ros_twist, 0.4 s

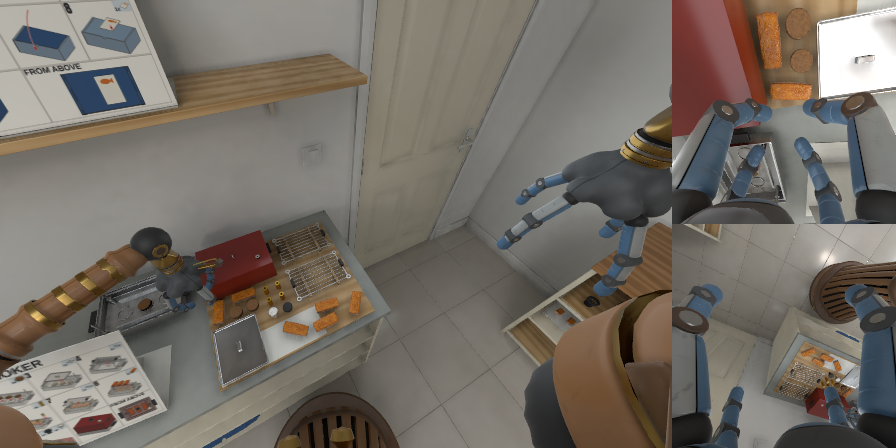R 356 -480 530, 0 0 -100, 0 100 0, 195, tips 0 -110 179, 109 0 179, 0 109 179, -109 0 179. L 525 392 145, 0 1 -100, -56 -83 -1, 83, tips 0 47 179, 35 0 179, 0 -55 179, -35 0 179. Base. Camera 112 -10 906, 66 -8 -75, -12 -99 0

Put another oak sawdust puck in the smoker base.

right_twist: {linear: {x: 0.000, y: -0.002, z: -0.001}, angular: {x: 0.00, y: 0.00, z: 0.00}}
right_gripper: {position: 0.195}
right_thumb: {thumb_x: 0.000, thumb_y: 0.000, thumb_z: 0.000}
right_index: {index_x: 0.000, index_y: 0.000, index_z: 0.000}
right_middle: {middle_x: 0.000, middle_y: 0.000, middle_z: 0.000}
right_ring: {ring_x: 0.000, ring_y: 0.000, ring_z: 0.000}
left_twist: {linear: {x: -0.039, y: -0.179, z: -0.009}, angular: {x: -0.01, y: 0.00, z: 0.08}}
left_gripper: {position: 0.054}
left_thumb: {thumb_x: 0.000, thumb_y: -0.018, thumb_z: 0.000}
left_index: {index_x: 0.000, index_y: 0.000, index_z: 0.000}
left_middle: {middle_x: 0.000, middle_y: 0.035, middle_z: 0.000}
left_ring: {ring_x: 0.000, ring_y: 0.000, ring_z: 0.000}
cmd_vel: {linear: {x: 0.000, y: 0.000}, angular: {z: 0.000}}
